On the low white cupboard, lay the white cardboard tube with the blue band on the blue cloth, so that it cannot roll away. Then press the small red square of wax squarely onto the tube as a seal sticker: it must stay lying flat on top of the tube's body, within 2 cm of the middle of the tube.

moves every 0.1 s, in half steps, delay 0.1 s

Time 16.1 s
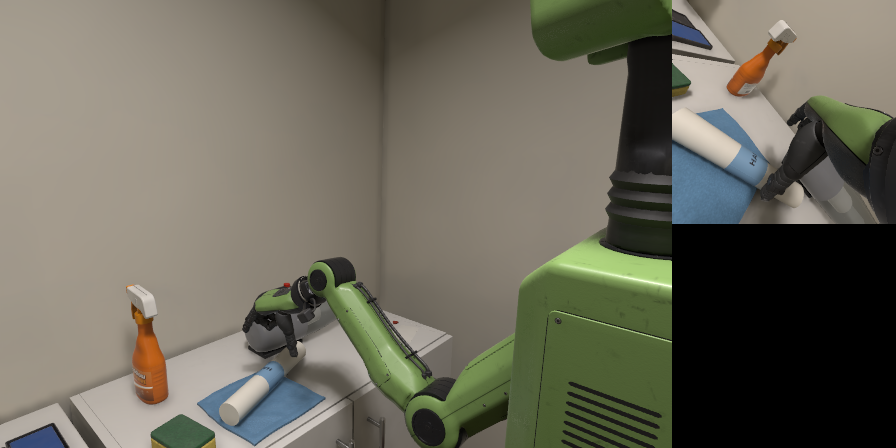C512 R465608460484595526411475539072t515488623i515606624m506544579r490540568e540609400

hold
hold
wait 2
R514504512498504498500t500508502i500485502
R528508527498510496500t500512501i500482498
R544510543495516495500t500512501i500485495
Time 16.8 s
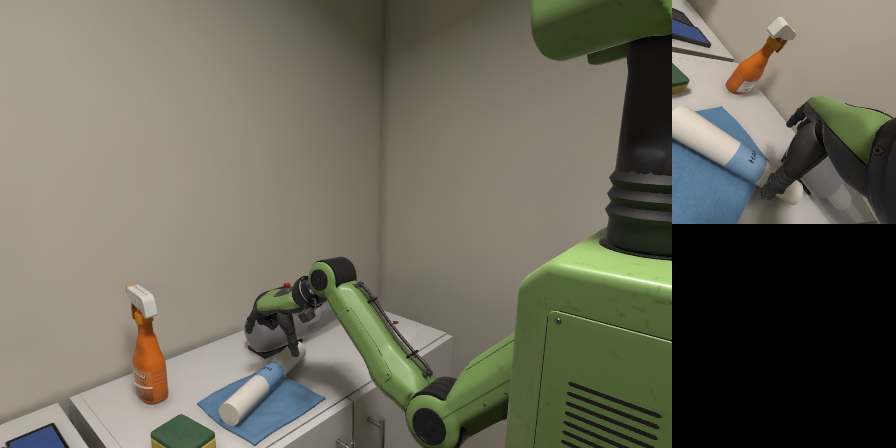C512 R467609461486596526412476541063t515492624i515597625m506544575r490540566e540609400

R553514554493520493500t500510498i500488484
R562518565491526491500t500509493i501489485
R569520572491528491500t500512486i501489490
R574520575493530491500t501511484i502490497
R574520575493532493500t501511489i501495500
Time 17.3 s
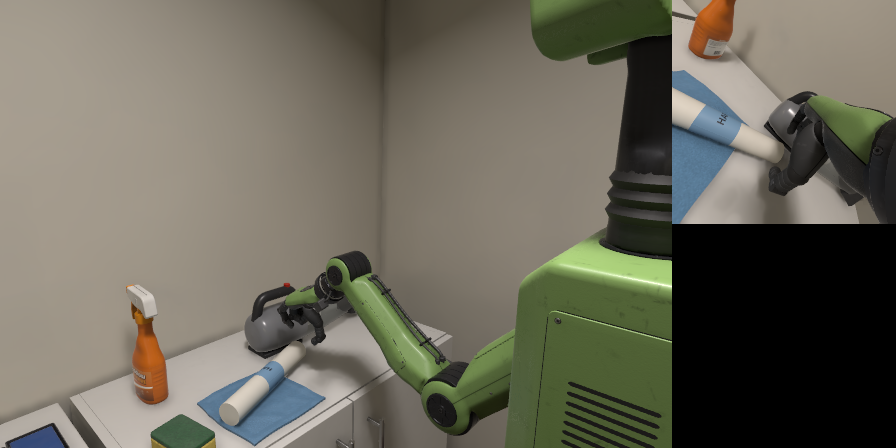C512 R482613476497598521421485560032t516512615i516575608m506544575r490540566e548609411

R574520575493532493500t501511495i500495500
R576520575491532495500t501510498i500496500
R576520575493534495500t500503499
R576520575493534495500
R576518575494534497500t500501500
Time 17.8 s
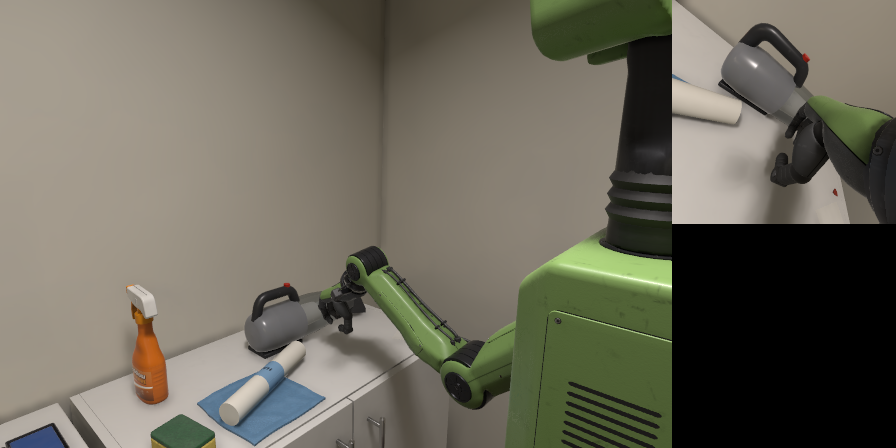C512 R501619495507599513441493581016t517524606i517567608m506544574r490540566e559606423

R576518575494534499500
R578520575494536499500t500501500
R578520575494536501500t500501499i500497499m500500499r500500499
R578520575496536502500t500502500i500499500m501500500r500500499
R578520573497536504500i500498499m500500499
